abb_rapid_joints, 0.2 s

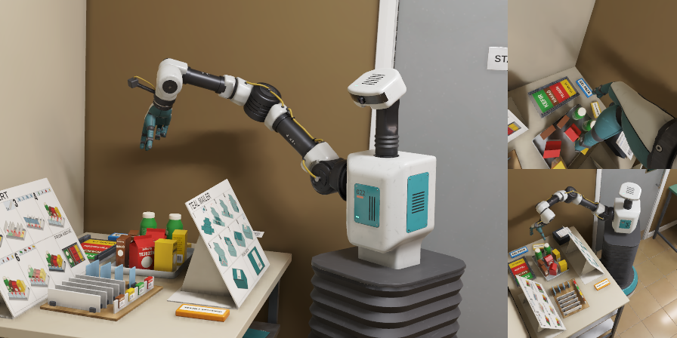R joints 1 127 61 -85 94 -89, 373 -639 1222, 22 4 -97, -43 -89 -13, 96, tips 15 -12 123, 23 106 124, 6 106 125, -10 40 66, -21 39 60. Torso joints 286. Base. Camera 1527 1151 1470, -66 -74 -14, -75 66 5
MoveAbsJ [0.5,127.0,60.7,-85.1,93.9,-88.5], vmax, fine, tool0;
g_MoveTo 96.0;
Set_thumb [15.1,-12.3,123.0];
Set_index [23.2,105.5,124.3];
Set_middle [6.1,106.3,125.3];
Set_ring [-9.7,40.5,66.2];
Set_little [-20.8,38.5,59.8];
Set_torso [285.6];
Set_base [0.0,0.0,0.0];

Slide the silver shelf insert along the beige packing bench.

MoveAbsJ [0.6,127.1,60.8,-85.1,93.9,-88.5], vmax, fine, tool0;
Set_thumb [14.9,-12.0,123.1];
Set_index [23.1,105.7,124.2];
Set_middle [6.0,106.3,125.3];
Set_ring [-9.8,40.7,66.3];
Set_little [-20.5,38.5,59.6];
Set_base [-3.6,-14.6,1.5];
